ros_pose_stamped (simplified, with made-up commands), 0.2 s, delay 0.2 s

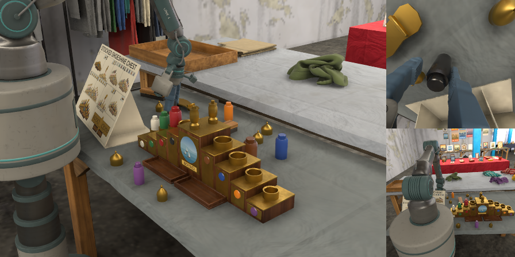R 546 124 767, -16 14 -98, -65 -76 0, 59. Base. Camera -52 -1373 1340, 39 84 -38, 90 -43 -3
pose: {position: {x: 0.5462, y: 0.1241, z: 0.7670}, orientation: {x: -0.934, y: 0.341, z: 0.098, w: 0.037}}
gripper: {position: 0.0586}
base: {forward: 0.0000, left: 0.0000, turn_left: 0.000}

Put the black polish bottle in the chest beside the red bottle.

pose: {position: {x: 0.5463, y: 0.1239, z: 0.7663}, orientation: {x: -0.934, y: 0.342, z: 0.097, w: 0.037}}
gripper: {position: 0.0186}
